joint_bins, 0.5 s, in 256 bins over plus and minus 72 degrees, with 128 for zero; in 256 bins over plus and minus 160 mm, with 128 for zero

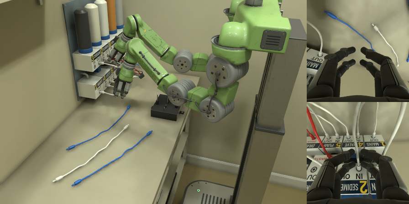R joints -5 20 55 55 134 126 49, 691 -156 1063, 50 1 -86, -1 100 0, 13, tips 19 -14 147, 18 14 146, -18 14 146, -18 -14 146. L joints -26 6 70 44 111 137 88, 582 35 980, 30 18 -94, -51 86 0, 11, tips 18 14 147, 18 -14 146, -18 -13 147, -18 13 146. Torso joints 686. Base. Camera 60 1121 1691, 25 -81 -54, -95 -31 1

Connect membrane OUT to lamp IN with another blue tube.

120 125 149 119 96 158 126 22 128 129 128 128 127 128 128 127 128 128 128 128 146 136 117 126 139 127 129 23 128 128 128 128 128 128 128 128 128 128 128 128 128 128 128 128
